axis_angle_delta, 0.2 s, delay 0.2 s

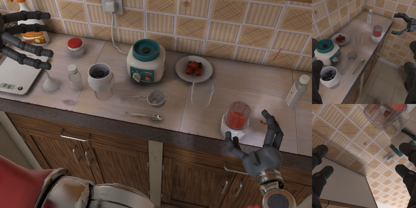R 435 -478 1045, 95 29 -11, -28 66 -70, 102, tips 18 -59 147, 18 58 147, -18 58 147, -18 -58 147. L 415 57 1277, 42 -83 -37, -88 -47 4, 126, tips 18 74 147, 18 -74 147, -18 -74 147, -18 74 147. Camera -71 -321 1746, 60 13 -79, 22 -98 0

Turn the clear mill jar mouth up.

right position: 0.1 -0.6 -4.4; rotation: 0.99 0.12 0.03 22.9; thumb: 0.0 0.1 0.0; index: 0.0 0.0 0.0; middle: 0.0 0.0 0.0; ring: 0.0 0.0 0.0
